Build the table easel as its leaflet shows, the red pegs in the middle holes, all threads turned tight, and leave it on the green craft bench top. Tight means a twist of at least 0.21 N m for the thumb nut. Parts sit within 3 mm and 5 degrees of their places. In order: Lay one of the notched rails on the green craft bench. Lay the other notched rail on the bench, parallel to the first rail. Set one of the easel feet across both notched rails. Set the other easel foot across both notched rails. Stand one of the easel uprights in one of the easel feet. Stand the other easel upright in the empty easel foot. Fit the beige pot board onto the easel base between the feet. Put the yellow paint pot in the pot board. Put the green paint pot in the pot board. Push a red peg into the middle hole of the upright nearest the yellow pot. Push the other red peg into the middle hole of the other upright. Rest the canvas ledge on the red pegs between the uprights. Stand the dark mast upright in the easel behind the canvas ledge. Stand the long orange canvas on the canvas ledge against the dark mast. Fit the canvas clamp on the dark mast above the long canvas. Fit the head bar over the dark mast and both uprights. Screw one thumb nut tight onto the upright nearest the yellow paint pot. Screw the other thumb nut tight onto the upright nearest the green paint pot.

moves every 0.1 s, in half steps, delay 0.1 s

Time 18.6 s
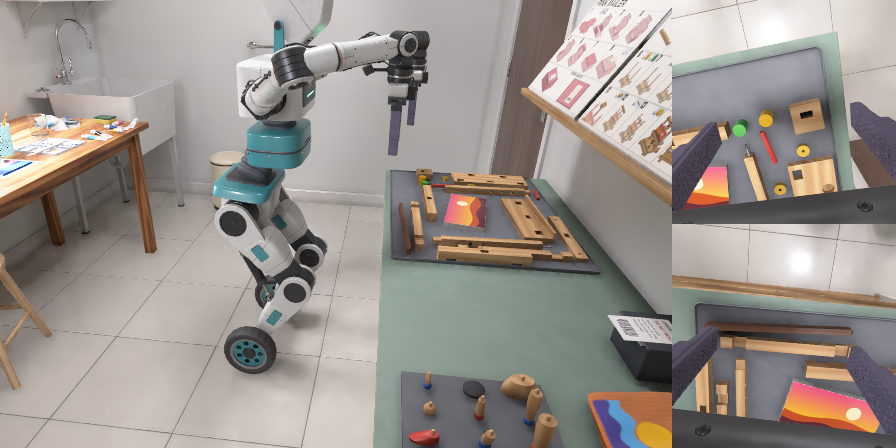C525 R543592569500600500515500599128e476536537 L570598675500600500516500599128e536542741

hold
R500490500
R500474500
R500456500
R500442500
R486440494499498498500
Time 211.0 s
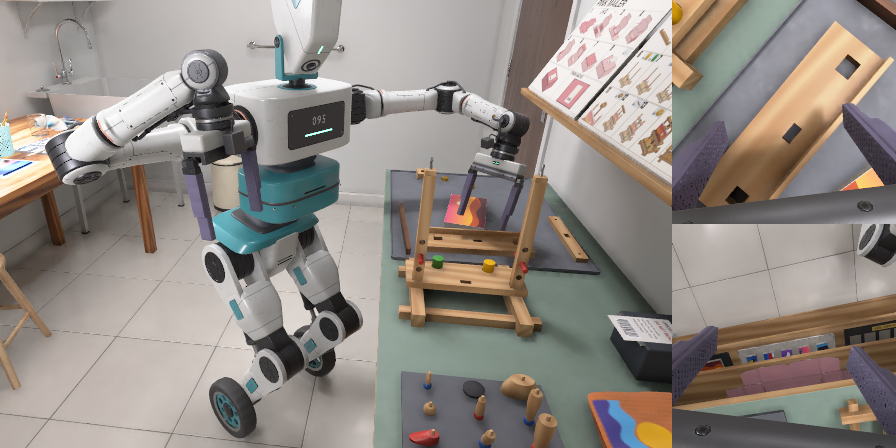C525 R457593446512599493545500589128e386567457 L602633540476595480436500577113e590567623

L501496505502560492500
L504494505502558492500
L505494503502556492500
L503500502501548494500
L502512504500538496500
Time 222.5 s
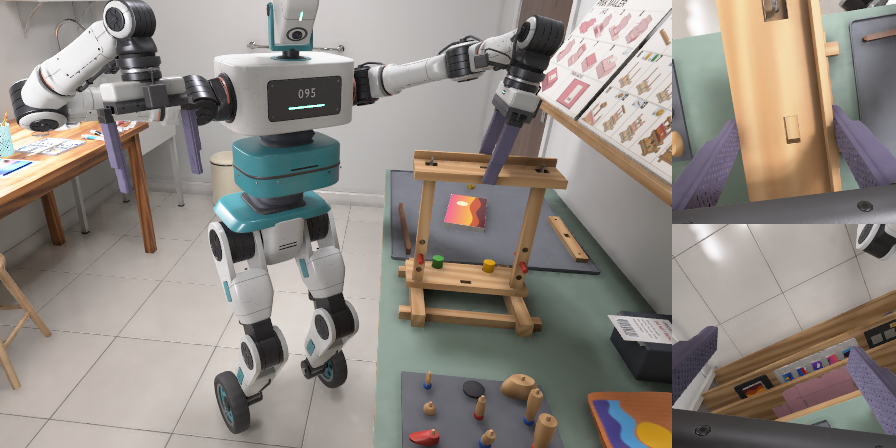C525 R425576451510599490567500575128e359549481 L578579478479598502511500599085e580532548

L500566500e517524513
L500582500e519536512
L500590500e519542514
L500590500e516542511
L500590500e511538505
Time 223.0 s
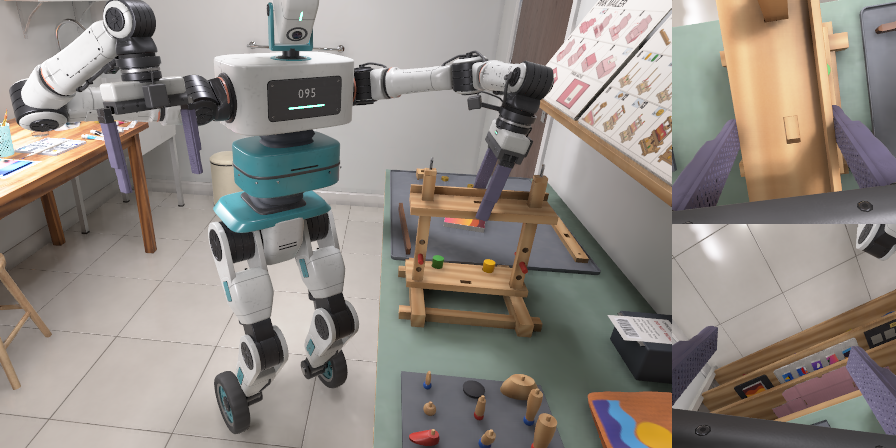C525 R425576451510599491567500575128e359550481 L578599478479598502511500599085e584539551

L500588500
L500576500
L500560500
L499542502
L499528502
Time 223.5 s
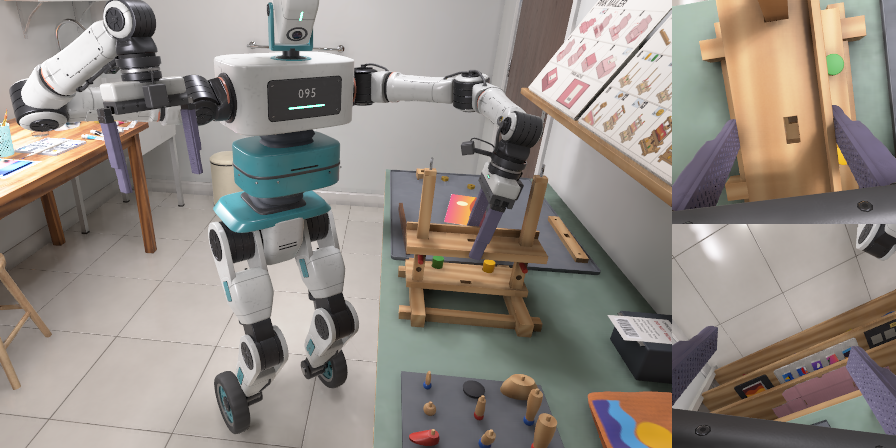C525 R425576451510599491567500575128e359550481 L578622478479598502511500599085e586550551

L500514500
L500508500
hold
hold
hold
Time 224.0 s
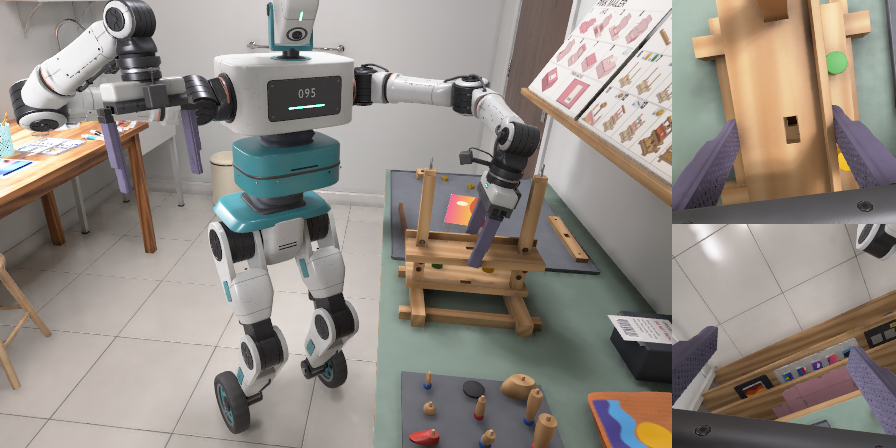C525 R425576451510599490567500575128e359549481 L578624478479598502511500599085e586552551

hold
hold
L500496500
hold
hold
hold
L500500500500500500514
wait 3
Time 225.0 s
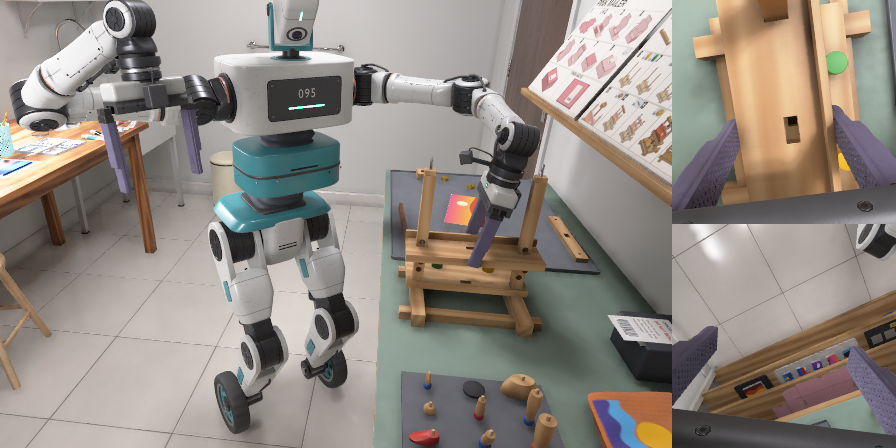C525 R425576451510599490567500575128e359549481 L578624478479598502511500599085e586552551

hold
hold
L499492502
L499476502
L500458500
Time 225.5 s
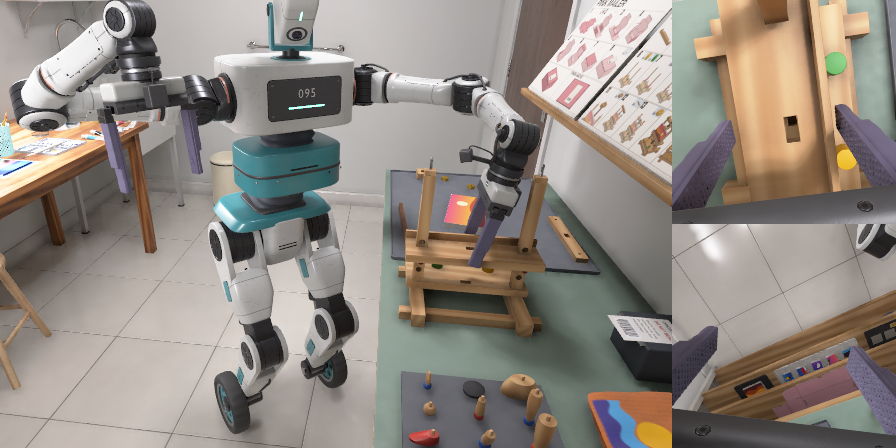C525 R425576451510599490567500575128e359549481 L578623478479598502511500599099e586551551

L500446500
L502438515
L504440545
L509452578
L513472606
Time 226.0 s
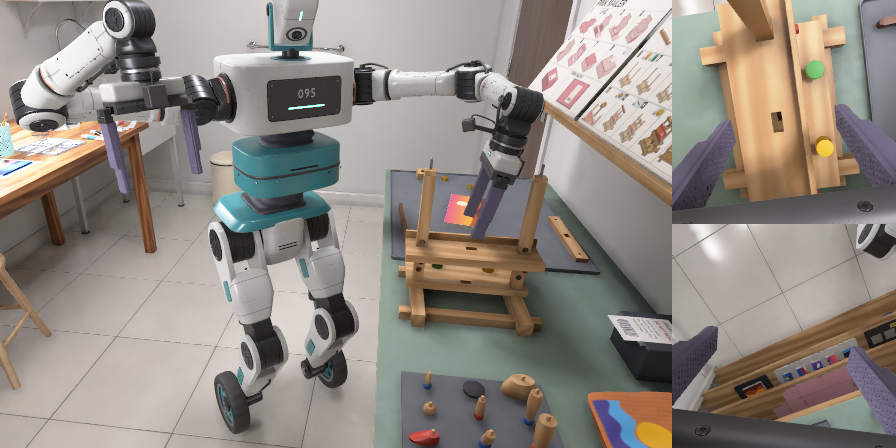C525 R425576451510599491567500575128e359549481 L578607485480598502511500599099e588545556

L513488620501504502487e539492616
L508496623501510504500
L499506598503524505476
L489522551504544507500
L481534515505558510483
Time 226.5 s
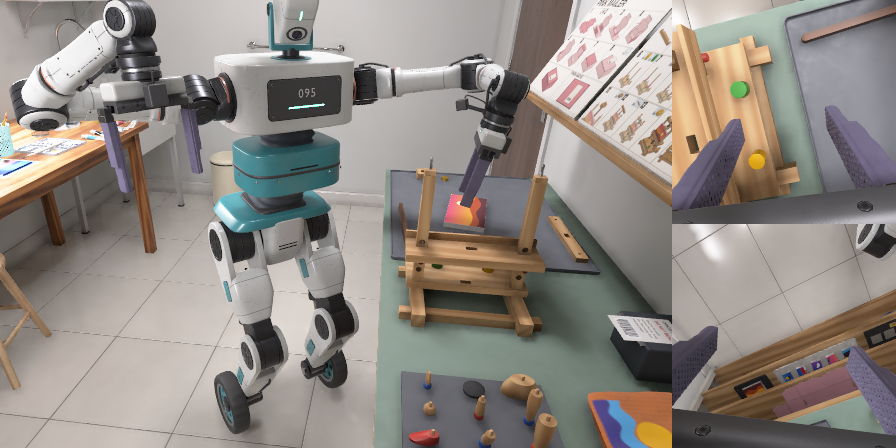C525 R425576452510599490567500575128e359549481 L580607514477597506530501596075e598544584

L477538502507560510500
L474536503507560510489
L470536510508560509500
L465536521508560507488e492510464
L459536534508558507500e493508473
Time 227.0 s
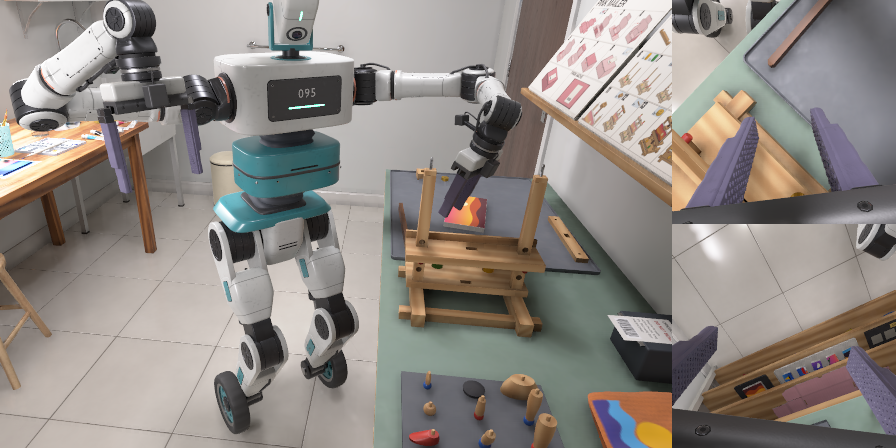C525 R425576451510599490567500575128e359549481 L573616516477594525574500568043e596549575

L456534545508558507491e496510484
L451536555509558505500
L450534558510556503500
L452532557510554503500
L458534550510546501500
